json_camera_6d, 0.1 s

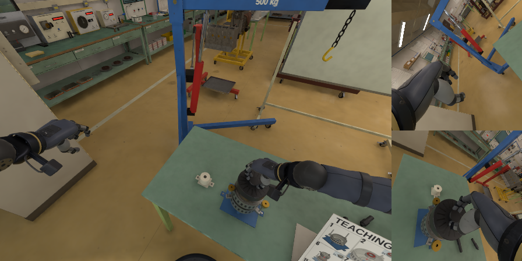R 223 192 592, 0 70 72, -53 -61 59, 30, tips 15 24 124, 24 68 125, 6 69 125, -10 42 56, -22 42 51. L -384 37 521, -14 37 92, -34 86 -39, 26, tips 15 -18 124, 15 -75 125, 6 -44 74, -10 -40 66, -21 -39 60. Base. Camera 1603, 0 -70 -72
{"right": {"position": [0.223, 0.192, 0.592], "rotation": [-0.850, 0.377, -0.368, -0.527, -0.611, 0.591], "gripper": 0.030, "thumb": [0.015, 0.024, 0.124], "index": [0.024, 0.068, 0.125], "middle": [0.006, 0.069, 0.125], "ring": [-0.010, 0.042, 0.056], "little": [-0.022, 0.042, 0.051]}, "left": {"position": [-0.384, 0.037, 0.521], "rotation": [0.931, 0.364, -0.001, -0.335, 0.856, -0.393], "gripper": 0.026, "thumb": [0.015, -0.018, 0.124], "index": [0.015, -0.075, 0.125], "middle": [0.006, -0.044, 0.074], "ring": [-0.010, -0.040, 0.066], "little": [-0.021, -0.039, 0.060]}, "base": [0.000, 0.000, 0.000]}

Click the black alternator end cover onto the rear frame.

{"right": {"position": [0.223, 0.193, 0.594], "rotation": [-0.851, 0.376, -0.368, -0.526, -0.611, 0.591], "gripper": 0.015, "thumb": [0.016, 0.049, 0.116], "index": [0.022, 0.057, 0.122], "middle": [0.006, 0.056, 0.120], "ring": [-0.010, 0.043, 0.056], "little": [-0.022, 0.042, 0.051]}, "left": {"position": [-0.384, 0.037, 0.522], "rotation": [0.931, 0.364, -0.001, -0.335, 0.856, -0.394], "gripper": 0.026, "thumb": [0.015, -0.019, 0.124], "index": [0.015, -0.075, 0.125], "middle": [0.006, -0.044, 0.074], "ring": [-0.010, -0.040, 0.066], "little": [-0.021, -0.039, 0.060]}, "base": [0.000, 0.000, 0.000]}
